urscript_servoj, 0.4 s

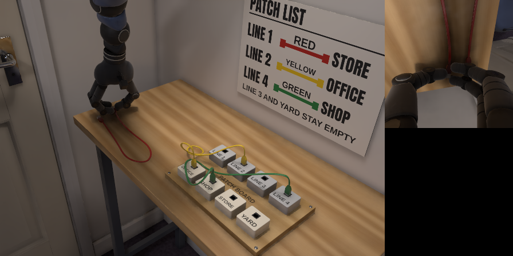R joints -50 137 21 113 -34 13 23, 717 -372 20, 9 17 -98, -60 80 8, 4, tips 0 -15 159, 15 13 160, -15 11 160. Torso joints 658. Base. Camera -202 -790 605, 82 15 -55, 19 -98 1
servoj([-0.8650, 2.3838, 0.3710, 1.9665, -0.5966, 0.2306, 0.3983])
rq_move(248)
set_thumb([0.000, -0.015, 0.159])
set_index([0.015, 0.013, 0.160])
set_middle([-0.015, 0.011, 0.160])
set_torso([0.658])
set_base([0.000, 0.000, 0.0000])

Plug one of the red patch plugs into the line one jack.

servoj([-0.8493, 2.3840, 0.3710, 1.9685, -0.6045, 0.2428, 0.4005])
rq_move(255)
set_thumb([0.000, -0.009, 0.155])
set_index([0.015, 0.008, 0.158])
set_middle([-0.015, 0.007, 0.158])
